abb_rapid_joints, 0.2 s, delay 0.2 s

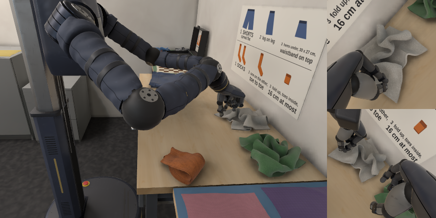R joints 50 48 -58 104 42 -56 33, 597 -186 255, 13 5 -99, 93 34 14, 29, tips 15 16 124, 15 77 125, 6 43 75, -10 40 66, -21 39 59. L joints 54 5 -58 65 26 -64 34, 659 -26 184, 0 0 -100, -96 29 0, 0, tips 12 -39 124, 19 -48 125, 6 -44 70, -10 -41 62, -21 -40 56. Torso joints 759. Base. Camera 233 -888 624, 14 88 -45, 99 -14 4
T_ROB_R: MoveAbsJ [50.2,48.1,-58.3,104.0,42.1,-56.4,33.3], vmax, fine, tool0;
T_ROB_R: g_MoveTo 29.3;
T_ROB_R: Set_thumb [14.9,15.9,124.1];
T_ROB_R: Set_index [15.0,77.3,125.1];
T_ROB_R: Set_middle [6.2,43.1,74.7];
T_ROB_R: Set_ring [-9.9,40.3,66.3];
T_ROB_R: Set_little [-21.4,39.2,59.5];
T_ROB_L: MoveAbsJ [53.6,5.0,-58.0,65.0,25.8,-63.8,33.8], vmax, fine, tool0;
T_ROB_L: g_MoveTo 0.0;
T_ROB_L: Set_thumb [12.2,-39.2,123.8];
T_ROB_L: Set_index [19.4,-48.5,124.9];
T_ROB_L: Set_middle [6.5,-43.7,70.3];
T_ROB_L: Set_ring [-9.6,-40.6,62.5];
T_ROB_L: Set_little [-21.0,-39.7,56.4];
Set_torso [759.1];
Set_base [0.0,0.0,0.0];

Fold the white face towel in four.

T_ROB_R: g_MoveTo 29.1;
T_ROB_R: Set_thumb [15.1,15.5,124.1];
T_ROB_R: Set_index [15.1,77.4,125.0];
T_ROB_R: Set_middle [6.2,43.1,74.8];
T_ROB_R: Set_ring [-10.0,39.9,66.2];
T_ROB_R: Set_little [-21.0,39.2,59.3];
T_ROB_L: MoveAbsJ [53.1,6.8,-58.4,66.6,30.9,-59.6,25.0], vmax, fine, tool0;
T_ROB_L: g_MoveTo 25.4;
T_ROB_L: Set_thumb [13.2,-13.8,123.7];
T_ROB_L: Set_index [18.4,-79.7,126.9];
T_ROB_L: Set_middle [6.5,-43.7,74.4];
T_ROB_L: Set_ring [-9.6,-40.6,64.5];
T_ROB_L: Set_little [-21.0,-39.7,58.4];
